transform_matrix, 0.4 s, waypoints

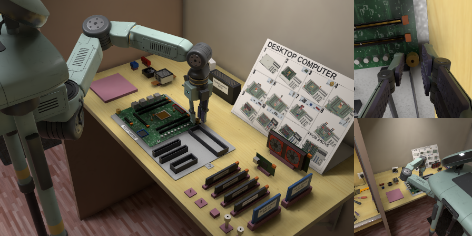R 688 -73 892, 1 0 -100, 99 -14 1, 24. Base. Camera -71 -976 1761, 48 65 -60, 80 -59 0
matrix: 0.144 0.990 0.011 0.688 0.990 -0.144 0.003 -0.073 0.004 0.011 -1.000 0.892; gripper: 0.024
base: 0.000 0.000 0.000

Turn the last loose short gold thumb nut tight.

matrix: -0.061 0.998 0.010 0.687 0.998 0.061 0.005 -0.073 0.004 0.010 -1.000 0.892; gripper: 0.009
